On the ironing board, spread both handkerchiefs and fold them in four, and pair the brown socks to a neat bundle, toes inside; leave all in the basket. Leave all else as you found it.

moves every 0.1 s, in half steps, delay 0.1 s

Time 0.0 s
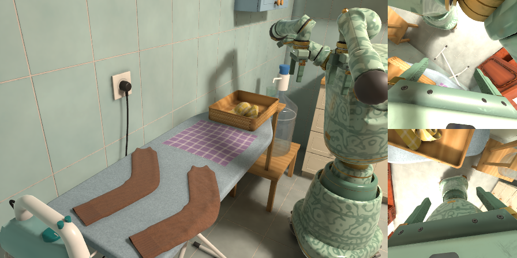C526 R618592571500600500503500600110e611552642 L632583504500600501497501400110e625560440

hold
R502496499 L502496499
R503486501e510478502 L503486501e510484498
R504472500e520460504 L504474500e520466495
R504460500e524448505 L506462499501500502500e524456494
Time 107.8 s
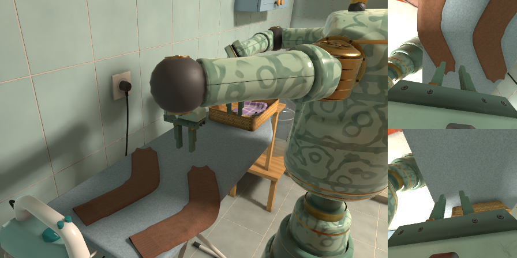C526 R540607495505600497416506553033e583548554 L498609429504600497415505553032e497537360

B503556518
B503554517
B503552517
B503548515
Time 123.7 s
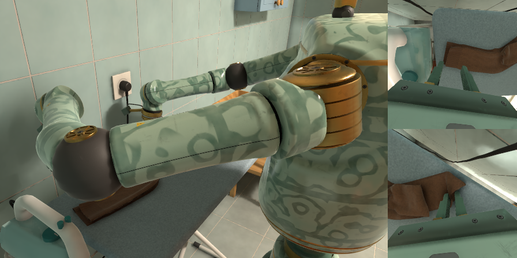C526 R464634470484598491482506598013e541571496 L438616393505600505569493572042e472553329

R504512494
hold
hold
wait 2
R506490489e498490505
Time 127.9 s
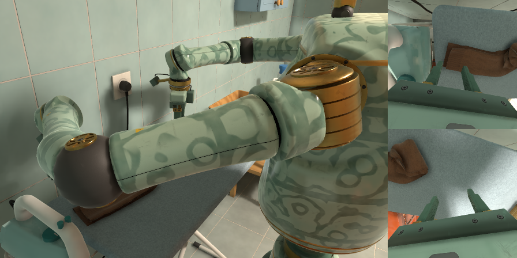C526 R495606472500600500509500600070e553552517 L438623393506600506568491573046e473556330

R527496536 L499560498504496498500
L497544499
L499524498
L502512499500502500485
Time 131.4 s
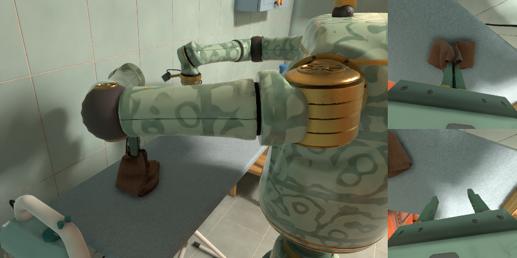C526 R501606481500600500509500600070e561552522 L463616434503600502525497597004e471549362

L502554530497478503500
L501540522497480503512
L501522517
L501506517501496502504
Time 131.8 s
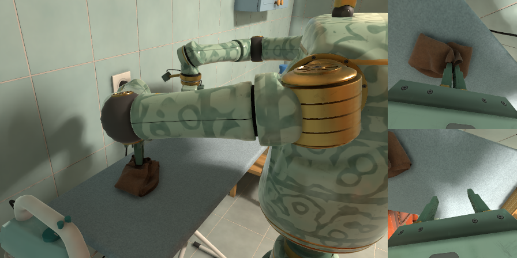C526 R501606481500600500509500600070e561552522 L464628441501600500510500600016e475556371

L504500523
L504500529500500500504
L504502533
R497500497 L502494530
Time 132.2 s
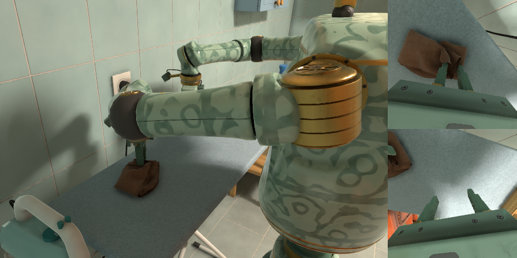C526 R501606481500600500509500600070e562552522 L464629446500600500508500600024e478557377

R475500478498500501500 L502460514500502500500
R452500458496500500500 L498422495503506501500
R439500448496500500500 L485406467503512501500e468442459
R439502447496500502500 L474410443500516500511
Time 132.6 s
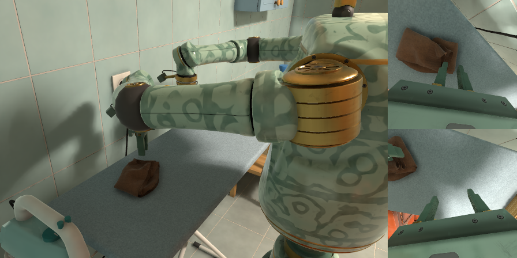C526 R496606477500600499509501600070e556552519 L465621449500600500510500599024e478553379

R439502448496500502500 L465428422499516498500
R439500448496502502500 L459448404500516500508
R439500448496502502500 L452462394500518500500
R439500447496500502500 L451468391498518501507
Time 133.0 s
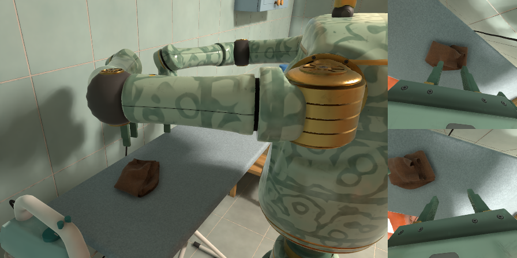C526 R483607466500600496509504599070e544553508 L458605434500600501521499598043e471544363

R440500450496500502500 L452470394498516501500
R446500454497502503500 L455470400498516501500
R460500465497502503500 L466476419499514498500
R474500477496500502500 L476484443499512498500
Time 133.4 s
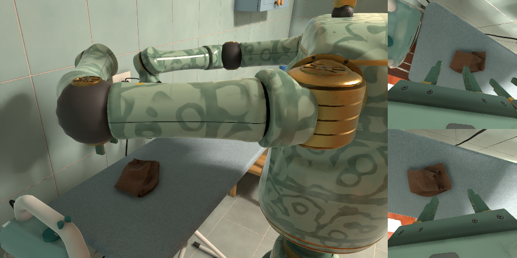C526 R471607455500600493510507599070e534553495 L448599412499600501533500594050e469541343

R486500489 L485492467
R492500497 L493494484498504501500
R497498497
hold
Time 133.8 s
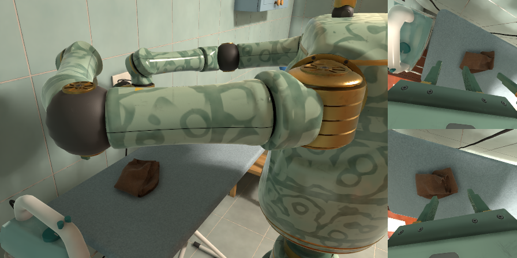C526 R467607452500600492510508599070e532553490 L444596404500600500539500592050e470541336

hold
R501500502
R501506497
R494536476498498501500
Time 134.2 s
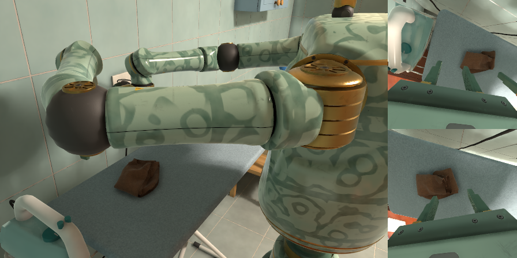C526 R466607452500600492510508599070e531553490 L444596403500600500539500592050e470541336

R488570455496496502500
R490592458496496502500
R495598474496496502500
R500588489
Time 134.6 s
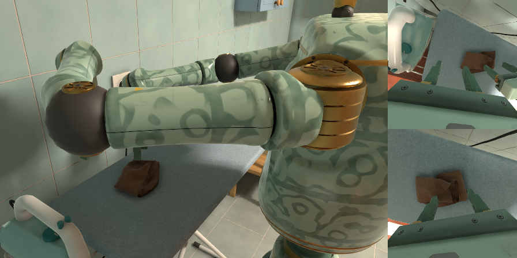C526 R464622444499599489508511599070e530560483 L444596403500600500539500592050e470541336

R501570497
R502542499
R502518499498502501490
R500516496500504500490
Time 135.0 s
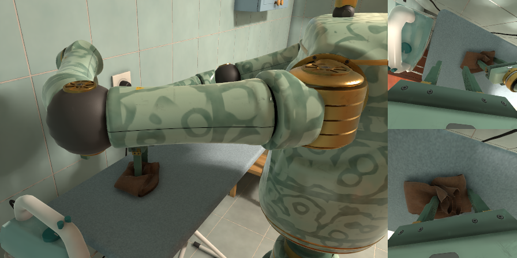C526 R464633444499599488507512599070e531567478 L444596403500600500539500592050e470540336

R500516491500506500490
R500516489502506499490
R499514487501506497490
R500514489502506499490
